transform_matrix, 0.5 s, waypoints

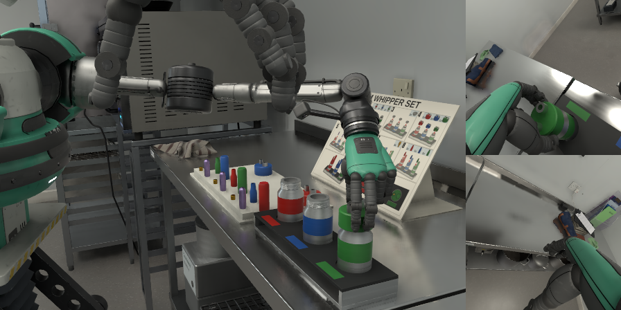R 339 -404 397, -1 0 -100, 98 -19 -1, 96, tips 15 -12 123, 21 106 124, 4 106 125, -13 107 122, -28 104 102. L 591 4 133, -1 0 -100, 10 99 0, 55, tips 16 -12 124, 24 -81 126, 6 -81 125, -10 -42 56, -22 -42 51. Base. Camera 351 -692 426, 5 97 -25, 100 -6 -3
right matrix: 0.190 0.982 -0.007 0.339 0.982 -0.190 -0.002 -0.404 -0.003 -0.007 -1.000 0.397; gripper: 0.096; thumb: 0.015 -0.012 0.123; index: 0.021 0.106 0.124; middle: 0.004 0.106 0.125; ring: -0.013 0.107 0.122; little: -0.028 0.104 0.102
left matrix: -0.995 0.103 -0.005 0.591 0.103 0.995 0.002 0.004 0.005 0.001 -1.000 0.133; gripper: 0.055; thumb: 0.016 -0.012 0.124; index: 0.024 -0.081 0.126; middle: 0.006 -0.081 0.125; ring: -0.010 -0.042 0.056; little: -0.022 -0.042 0.051
base: 0.000 0.000 0.000

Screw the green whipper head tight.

right matrix: 0.190 0.982 -0.007 0.340 0.982 -0.190 -0.003 -0.403 -0.004 -0.007 -1.000 0.397
left matrix: -0.753 -0.658 -0.004 0.590 -0.658 0.753 -0.002 0.005 0.004 0.001 -1.000 0.136; gripper: 0.063; thumb: 0.015 -0.007 0.124; index: 0.023 -0.086 0.126; middle: 0.007 -0.085 0.125; ring: -0.010 -0.041 0.064; little: -0.021 -0.039 0.057
